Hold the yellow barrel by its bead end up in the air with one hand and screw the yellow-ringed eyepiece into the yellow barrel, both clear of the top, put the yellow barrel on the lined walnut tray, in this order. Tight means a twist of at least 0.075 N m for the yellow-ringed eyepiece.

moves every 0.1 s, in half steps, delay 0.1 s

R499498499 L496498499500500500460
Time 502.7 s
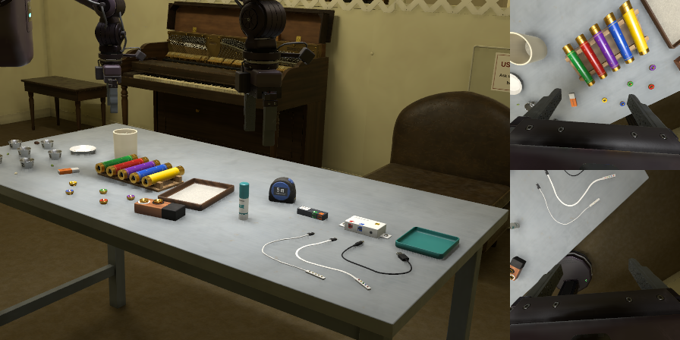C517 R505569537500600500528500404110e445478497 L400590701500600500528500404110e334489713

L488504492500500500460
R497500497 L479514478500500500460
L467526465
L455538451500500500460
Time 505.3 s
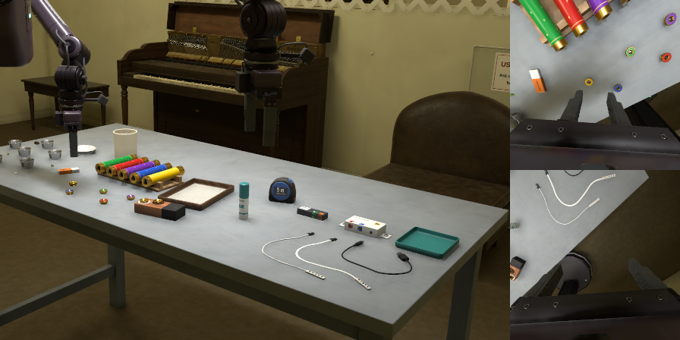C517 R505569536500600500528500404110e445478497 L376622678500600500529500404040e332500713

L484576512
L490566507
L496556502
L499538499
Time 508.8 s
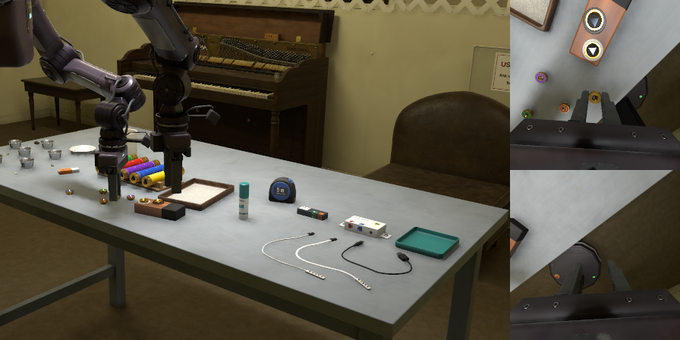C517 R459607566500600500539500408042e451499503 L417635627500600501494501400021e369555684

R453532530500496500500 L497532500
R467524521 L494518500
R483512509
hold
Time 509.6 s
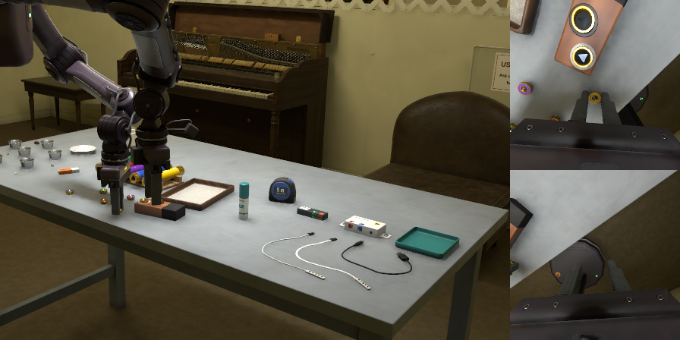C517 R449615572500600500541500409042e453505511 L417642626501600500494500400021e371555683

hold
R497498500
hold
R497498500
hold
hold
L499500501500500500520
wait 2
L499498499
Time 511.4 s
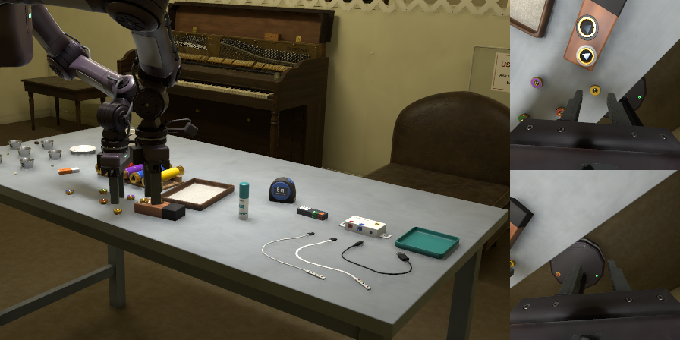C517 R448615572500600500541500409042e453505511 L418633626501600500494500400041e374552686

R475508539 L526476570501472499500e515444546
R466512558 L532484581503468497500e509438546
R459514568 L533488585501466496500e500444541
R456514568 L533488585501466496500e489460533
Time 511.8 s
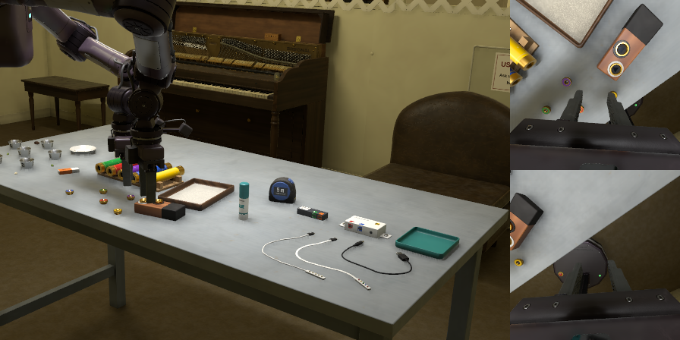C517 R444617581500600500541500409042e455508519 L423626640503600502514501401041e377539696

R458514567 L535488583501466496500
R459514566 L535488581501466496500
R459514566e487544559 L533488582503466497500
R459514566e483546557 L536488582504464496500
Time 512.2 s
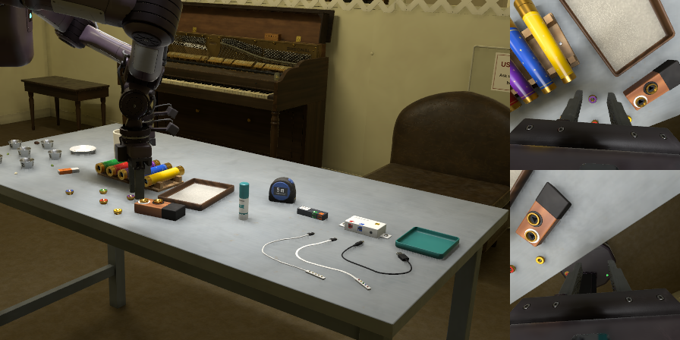C517 R435620596500600499541499409042e455514535 L431624659505600503539501408041e373532702

R460516564e482532565 L536488582503466494500
R459514566e478524569 L533488582501466496500
R458514567e475520569 L533488582501466496500
R459514566 L533488582503466497500
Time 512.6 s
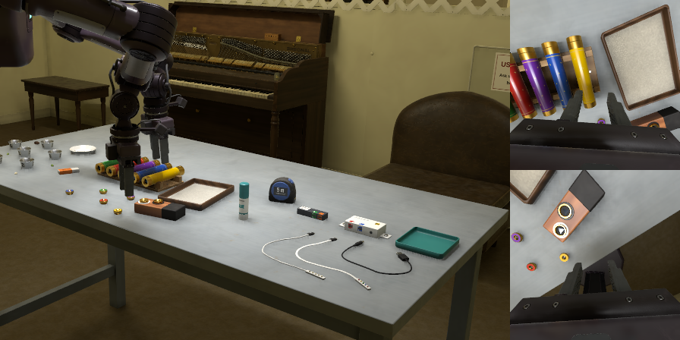C517 R427623609500600499541500409042e450523550 L438622676507600506560501420041e371529704

R464512557 L531488572503470497500
R472508542 L523490551503476497500
R483504525 L513494531503486497500
L503496511501494499500
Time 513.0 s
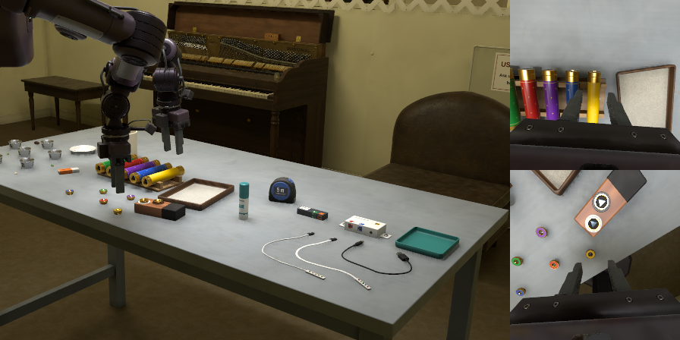C517 R418627625500600499541499409042e444527563 L446620694507599509579500438041e373528705

L500496500
hold
R499500499
hold
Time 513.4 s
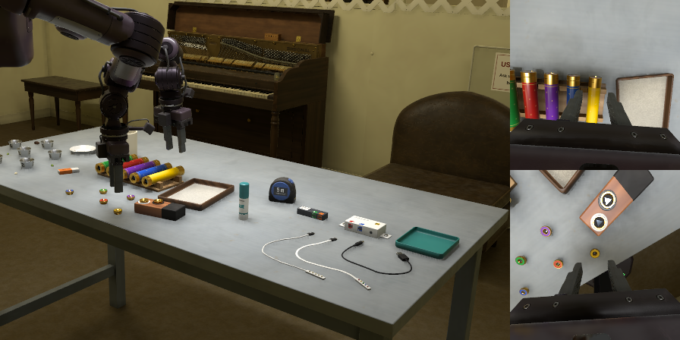C517 R417627626500600500541500409042e443527564 L447619696507599510580500441041e373527705

R499500499 L497500500
R500510497 L499510499
R500522497e491518498 L499524499
R500536497e484534494 L503540500
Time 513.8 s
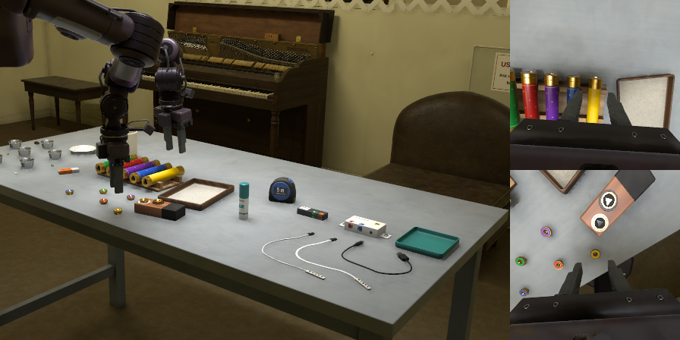C517 R417628626500600500541500409042e442528564 L447620696507599510580500441041e373528704

R500546497e480542492 L503552503
R500546497503500500500e478542491 L503556503
R499540499e478538491 L503552503
R497528497e481528497 L501538501
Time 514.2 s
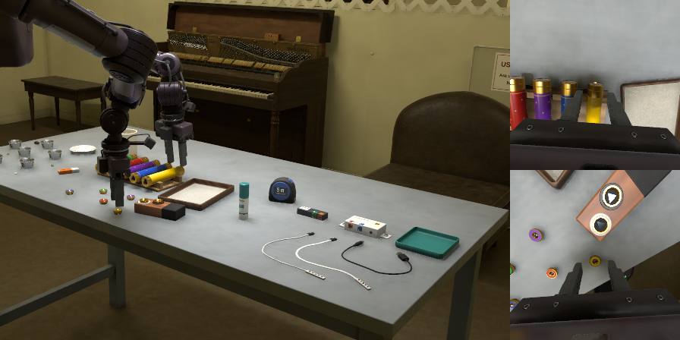C517 R417638626500600500541500409042e438536562 L448632697507599509580500441041e375532701

R497518497e487518499 L499524499
R500506497e494510500 L499508499
hold
L499496499501500499500
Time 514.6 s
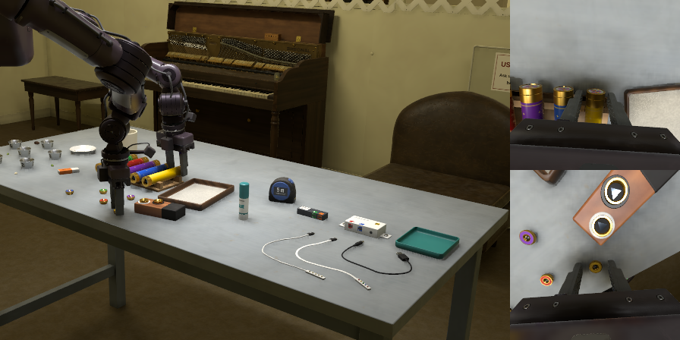C517 R417642626500600501541501409042e436540561 L448638698507599510580500440041e377534699

hold
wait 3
L500498497
R498500496 L500498494
hold
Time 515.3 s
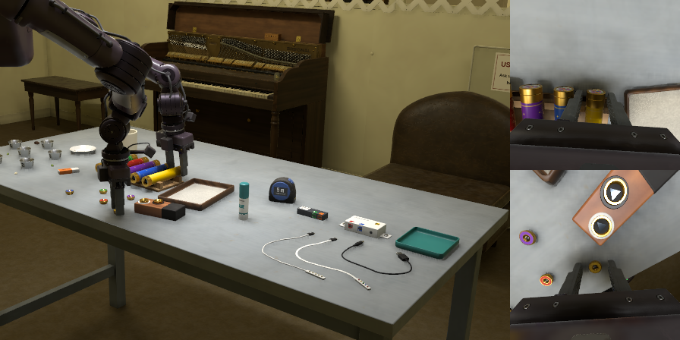C517 R417642626500600501541501409042e436541561 L448638698508599510580500441041e377534699

hold
hold
R499498499500500500460 L499496499500500500460
R499498499500500500460
R499498499500500500460
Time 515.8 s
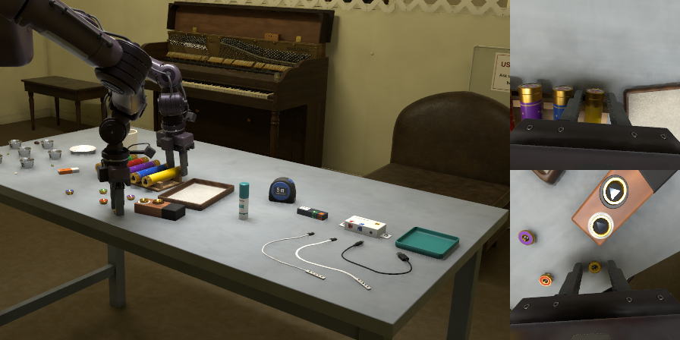C517 R417642626500600501541501409042e436541561 L448638697508599510580500440041e377534699

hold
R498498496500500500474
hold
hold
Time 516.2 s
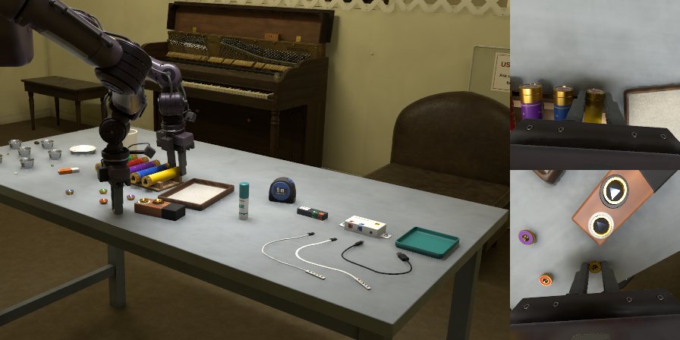C517 R417642626500600500541500409020e436541561 L448638698508599510580500441030e377534699

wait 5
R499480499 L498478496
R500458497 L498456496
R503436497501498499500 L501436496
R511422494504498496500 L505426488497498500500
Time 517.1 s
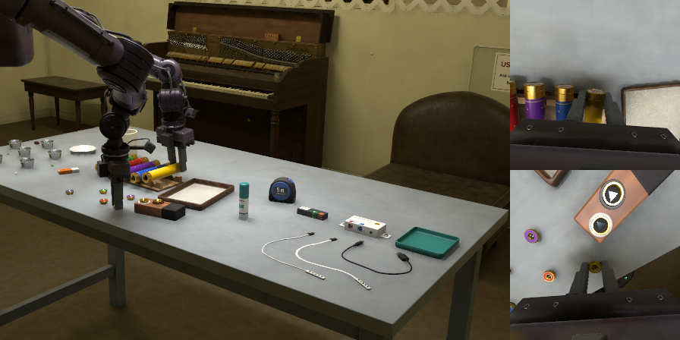C517 R417638626500600501541501409021e437539560 L449633697508599510580500440029e376533701

R535420489514496491500 L521434468489494500500
R559426483521492486500e548456433 L540448447482492499500e538490488
R573430480526490483500e546452417 L552458434480490498500
R577430478530490482500e537454404 L556460430479488497500
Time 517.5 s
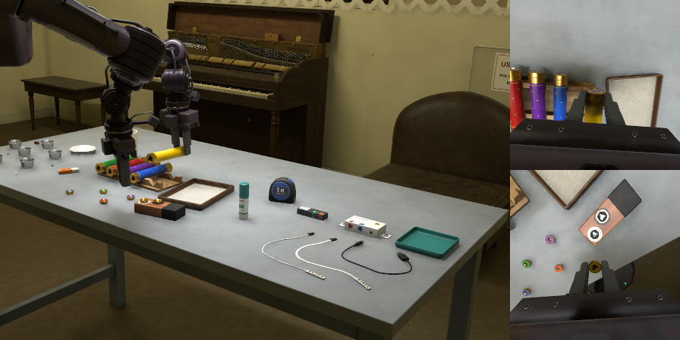C517 R425621624506599510545506411020e446532550 L454619691508600502582494444029e378529702

R577430478530490482500e527456397 L556460430476488497500
R574428478529490480500e515458397 L555458431476490497500
R576428480530490479500e504460392 L552460431476490497500
R576428480530490479500e494462391 L555460431476488497500
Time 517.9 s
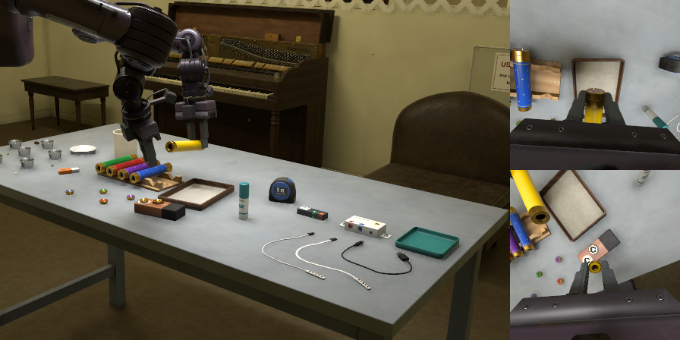C517 R443605620518593533554519418020e453521527 L467611676511598486587484453029e387529697

R577426478532490480500e481464396 L556460430477488495500
R575426477530490482500 L555460431477488495500
R575426477530490482500 L555458431476488497500
R574426478532490480500 L555458431477490498500
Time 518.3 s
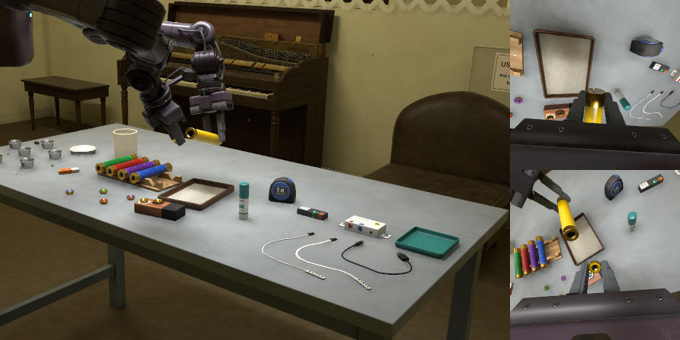C517 R460589615528579555563528428020e449513504 L480602661516594470590473465029e396529690

R574426478530490479500 L556458432479490497500
R571428478529490480500e468482446 L554460435477488495500
R557440482523492483500 L542468449481490497500
R541456488513490482500 L527478465487494496500
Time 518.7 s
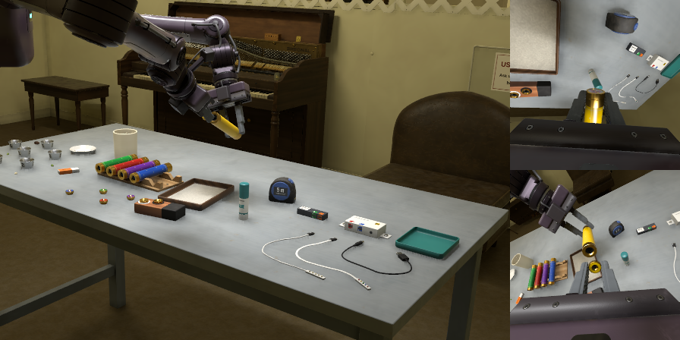C517 R477573611533559573573533440020e441509488 L493594646521587455592467478029e405527681

R520478496494472459500 L513486482
R503492500474454430500 L500494497497498500500
R496498502465446417500
R496500502462446414500e512480511
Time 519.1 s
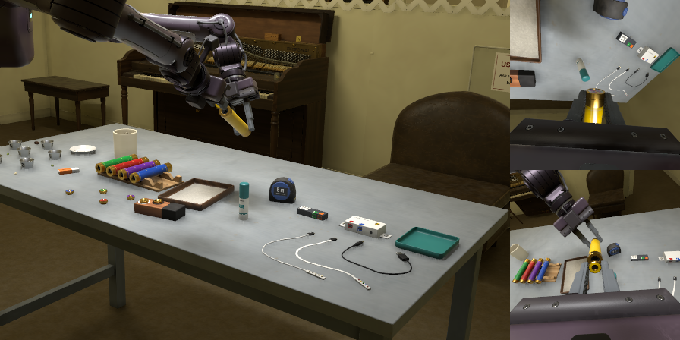C517 R483567609534551579591505458020e439507484 L498591641523584451592465483029e408526678

R496500502461446415500
R497498500461444415500 L496498499
R497500500462444414500
R497498500462444414500
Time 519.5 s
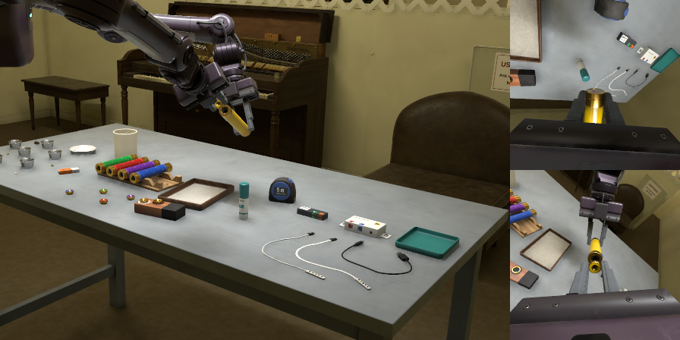C517 R483567609534552579580440505020e440503486 L498591641523584451592465484029e408526678

R497498500464444415500e510480512
R497498500464444415500
R497498500462446414500
R497498500462446414500e512476516
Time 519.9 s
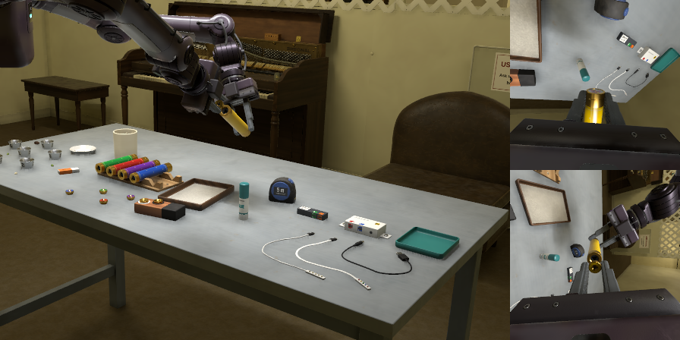C517 R483567609534551579516414549020e442499487 L498591641523584451592465484029e408526678

R497500500462444414500
R497498500462444414500e506496508
R497500500462444417500
R496498499462444417500e501506501
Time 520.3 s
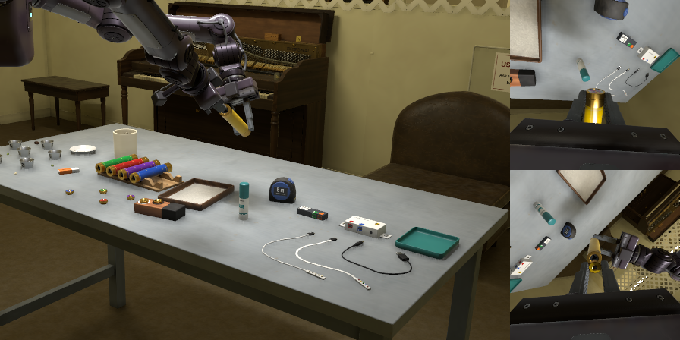C517 R483567609534551579442446561020e443496489 L498591641523584451592465484029e408526678

R497498500462444414500
R497500500462444414500e505504507
R497496500464444415500
R497498500467448421500e503502503
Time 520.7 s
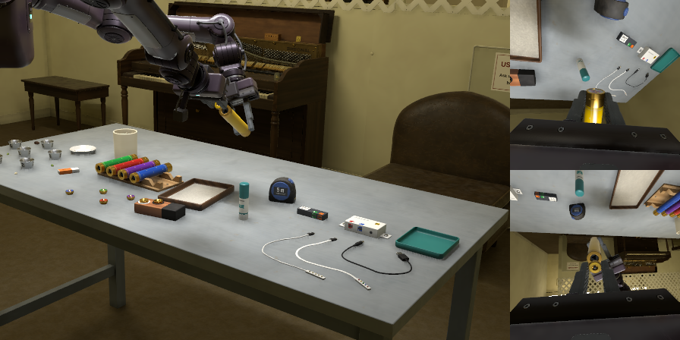C517 R483567609534552579406513532020e443496489 L498591641523584451592465483029e408526678

R497498500479468451500
R499500499492490485500
R497498500
hold
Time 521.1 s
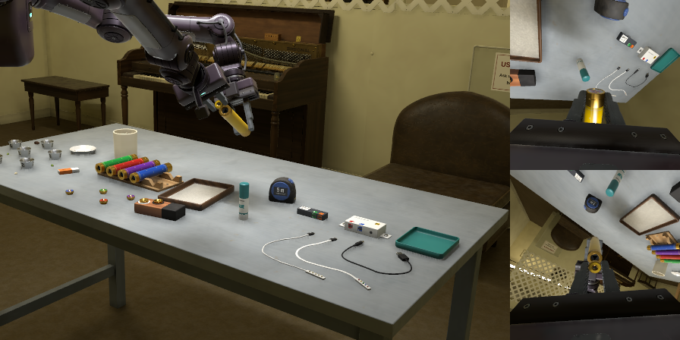C517 R483567609534552579414551504020e443496489 L498591641523584451592465484029e408526678

hold
hold
R497498500500500497500 L494496500
R496498502 L493496502
R496498502500500500500 L493498502
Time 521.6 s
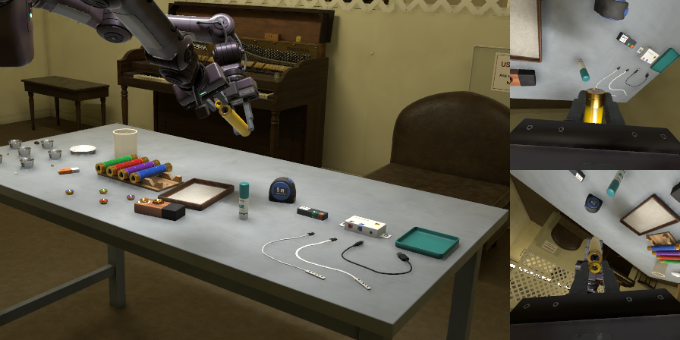C517 R483567609534551579414551504020e443496489 L498591641523584451592465483029e408526678

hold
hold
hold
R499502504
R500506508
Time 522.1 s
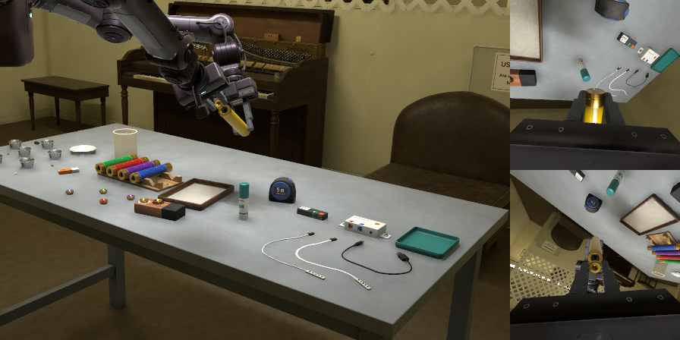C517 R483567609534551579414551504020e443496489 L497591641523584451592465484029e407526678

R503510514
R505512518
R505510515
R500506511
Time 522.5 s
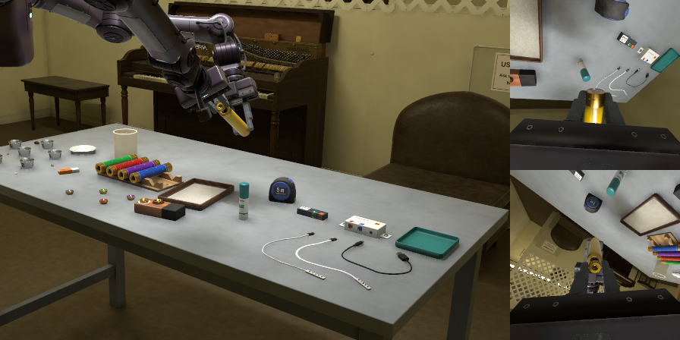C517 R484569612534551579414551504020e445497492 L497591641523584451592465484029e407526678

R499502504
hold
hold
R499500501
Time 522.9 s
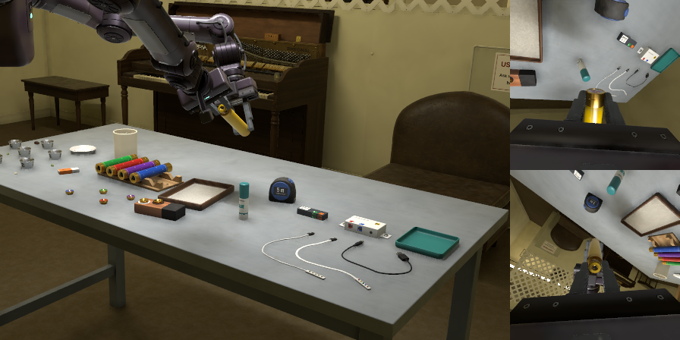C517 R484570614534551579414551504020e446497494 L497591641523584451592465483029e407526678

R500502506
R500504506
R502504504
R500502503
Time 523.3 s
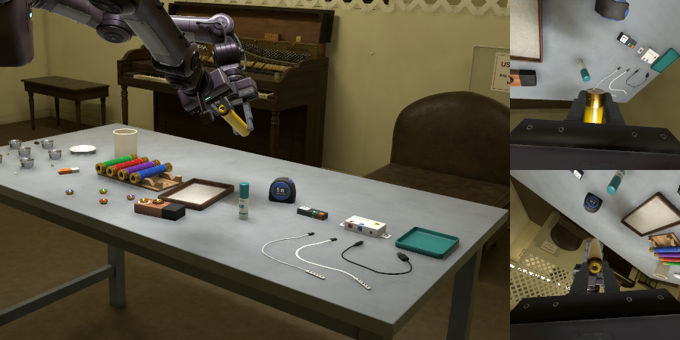C517 R485571615534551579414551504020e447498495 L497591641523584451592465483029e407526678

R499500501
R499500501
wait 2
R499500501516524536500
R499500501531548572500
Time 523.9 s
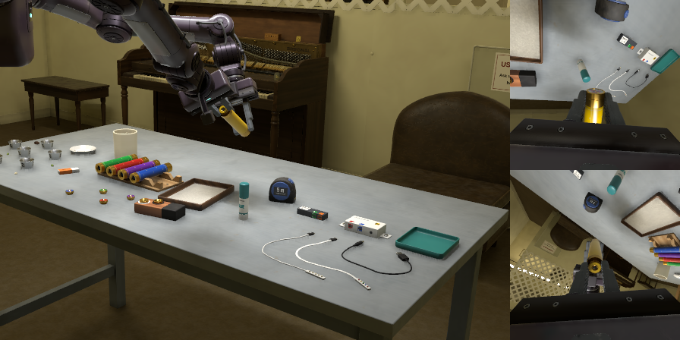C517 R485571615534551579414551504020e447498495 L497591642524584451592465484029e407526678

R499500501536556585500
R499500501538556586500
R499500501538556586500
R499500501536556585500
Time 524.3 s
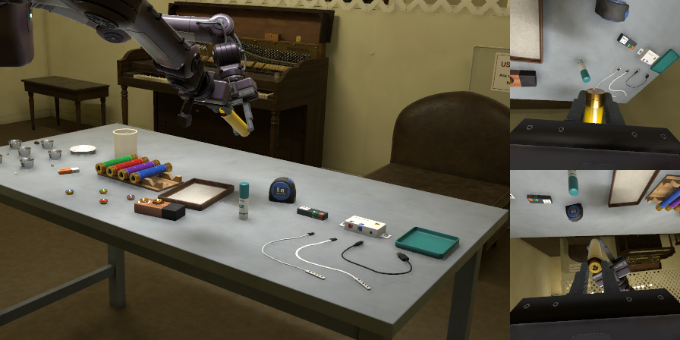C517 R485571615534551579411489545020e445504492 L497591642523584451592465484029e407526678

R499500501538558586500e497522500
R499500501538558586500
R499500501538556586500
R499500501538556586500
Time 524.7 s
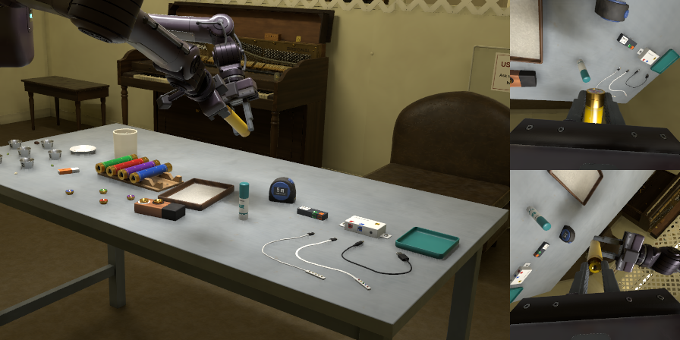C517 R485571615534551579464429561020e443509491 L497591642523584451592465484029e407526678

R497500500538558586500
R499500501536558585500e497520503
R499500501538556586500
R497500503538556586500
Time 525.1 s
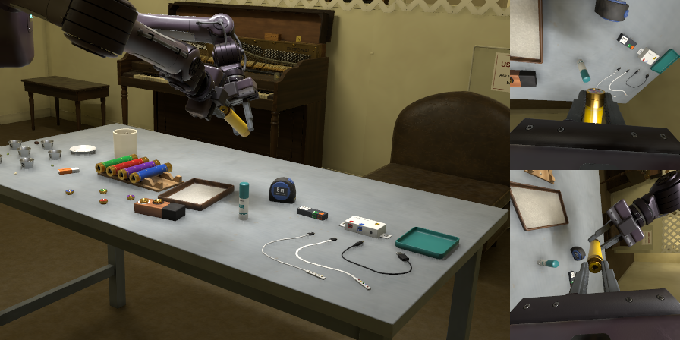C517 R485572615534551579541416537020e441514490 L497591642524584451592465484029e407526678

R497500503538556586500
R497498500538556586500
R497498500538556586500e496518504
R497498500538556586500
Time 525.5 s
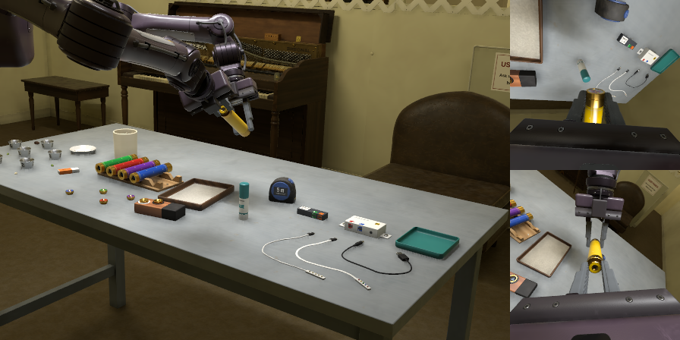C517 R485571615534552579590459488020e439519489 L497591642523584451592465484029e407526678

R499500501536556585500
R499500501536556585500
R497498500539556585500
R497498500539556585500e493520505
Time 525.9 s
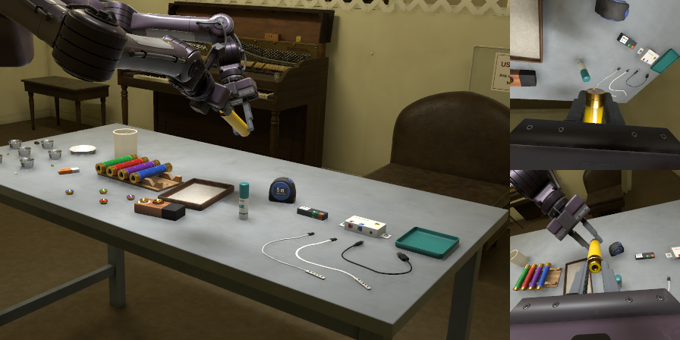C517 R485571615533552579580528447020e437524489 L497591642523584451592465484029e407526678

R497498500536556585500
R497498500536556585500
R497500500538556586500
R497500500535552578500
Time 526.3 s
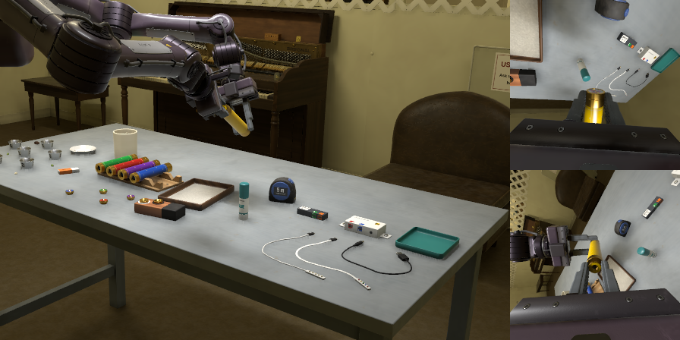C517 R485571615534552579516579441020e435528489 L497591641523584451592465484029e407526678

R497498500522532547500
hold
R499498499500502503500
hold
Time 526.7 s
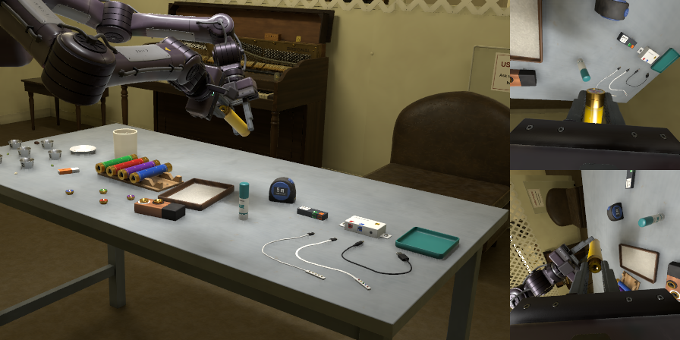C517 R485571615534551579471586457020e433532489 L497591641523584451592465483029e407526678

hold
R497500500
hold
R497500500500500500510
R497498500500500500509
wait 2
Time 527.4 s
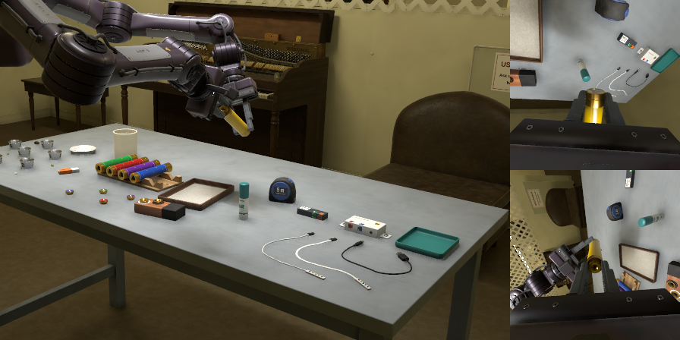C517 R485571615534551579471585457020e433532489 L497591641523584451592465484029e407526678

hold
hold
R497498500492488479500e509490502
R497498500475464444500
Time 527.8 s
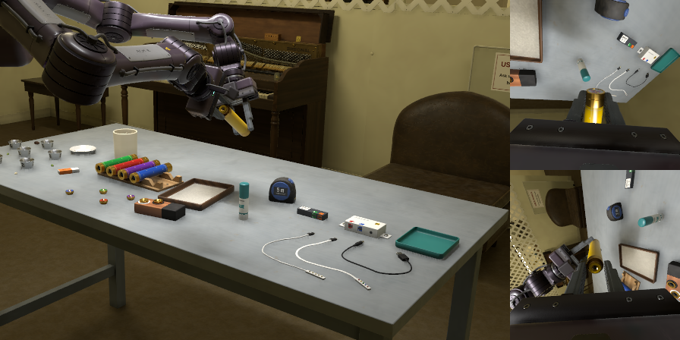C517 R485571615534551579473586456029e433532489 L497591641523584451592465483029e407526678

R499498499465448422500
R497500500464444415500
R497500500462444414500
R497498500462444414500e516476504
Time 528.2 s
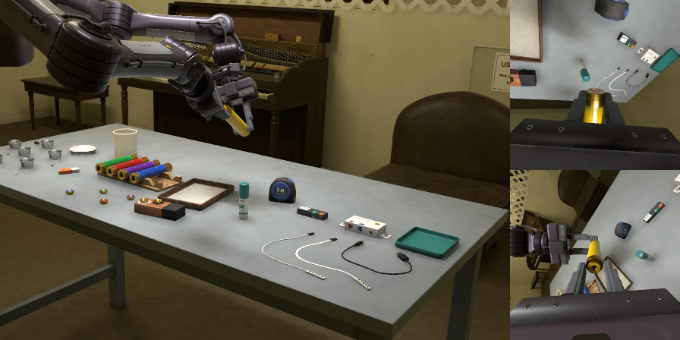C517 R485572615534551579542567439029e435527489 L497591641523584451592465483029e407526678

R497496500462444414500
R497498500462444414500
R497498500462444417500
R497498500462446417500
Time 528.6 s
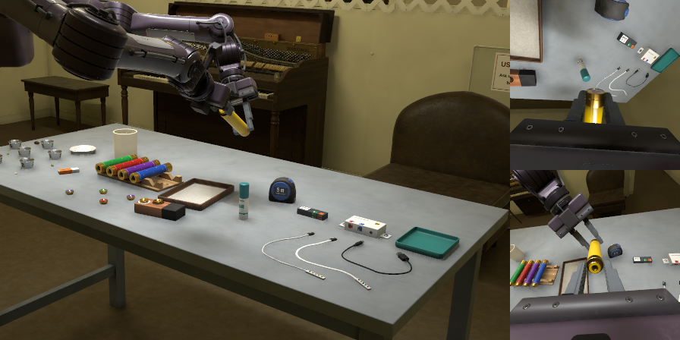C517 R485571615534551579591505458029e438522489 L497591641523584451592465483029e407526678

R497498500462446414500e513478507
R497498500462444414500
R497498500464444415500
R497500500464444415500
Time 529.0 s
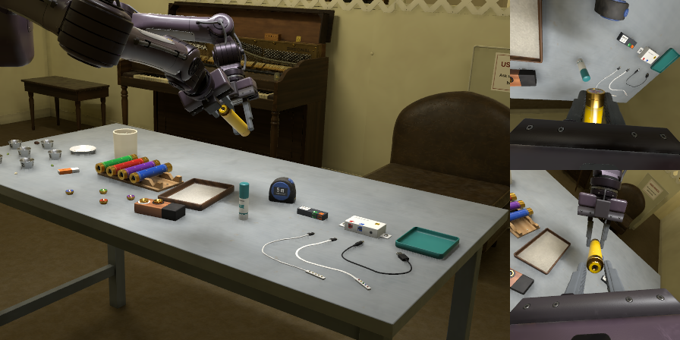C517 R485571615534552579580440505029e440518489 L497591641523584451592465484029e407526678

R497500500462444414500
R497498500462444414500e515476511
R497498500462444414500
R499498501464444415500
